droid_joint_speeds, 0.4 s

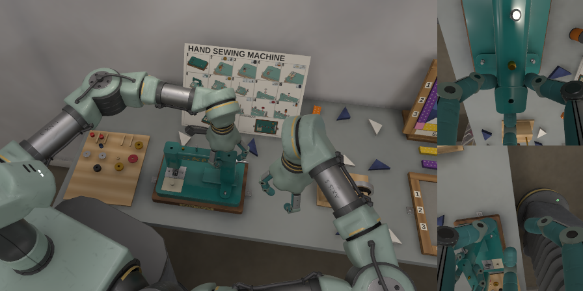R joints 114 62 -92 114 -118 128 28, 411 -329 290, 0 0 -100, -94 34 0, 41, tips 0 -29 147, 25 15 146, -25 15 146. L joints 95 -6 -90 72 -122 107 93, 505 -128 187, 6 -4 -100, 67 75 2, 47, tips 0 28 147, 22 -14 146, -36 -21 146. Torso joints 409. Base. Camera 2 -353 1047, 51 25 -83, 45 -89 1

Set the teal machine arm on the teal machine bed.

[0.00, 0.00, 0.00, -0.01, 0.00, 0.00, 0.00, 0.71, 0.000, 0.000, 0.000, 0.000, 0.000, 0.000, 0.000, 0.000, 0.000, 0.00, -0.01, 0.00, -0.02, 0.00, 0.00, -0.01, 0.41, 0.000, 0.057, 0.001, 0.045, -0.024, 0.003, -0.045, -0.025, 0.001, 0.000, 0.000, 0.000, 0.000]
